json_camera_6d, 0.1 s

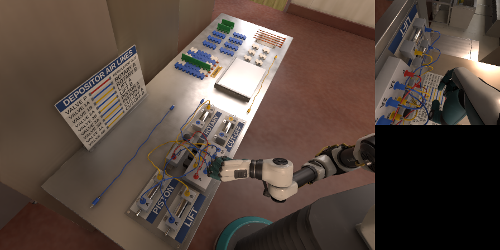R 94 134 760, -55 -32 77, -82 37 -43, 12, tips 17 28 106, 18 66 108, 7 44 74, -10 40 66, -21 39 58. Base. Camera 1688, 7 -58 -81
{"arm": {"position": [0.094, 0.134, 0.760], "rotation": [0.154, 0.871, 0.466, -0.823, 0.374, -0.428], "gripper": 0.012, "thumb": [0.017, 0.028, 0.106], "index": [0.018, 0.066, 0.108], "middle": [0.007, 0.044, 0.074], "ring": [-0.010, 0.040, 0.066], "little": [-0.021, 0.039, 0.058]}, "base": [0.000, 0.000, 0.000]}

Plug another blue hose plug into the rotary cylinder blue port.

{"arm": {"position": [0.073, 0.095, 0.768], "rotation": [0.113, 0.934, 0.339, -0.908, 0.235, -0.346], "gripper": 0.012, "thumb": [0.017, 0.028, 0.106], "index": [0.017, 0.066, 0.108], "middle": [0.007, 0.044, 0.074], "ring": [-0.010, 0.040, 0.066], "little": [-0.021, 0.039, 0.060]}, "base": [0.000, 0.000, 0.000]}
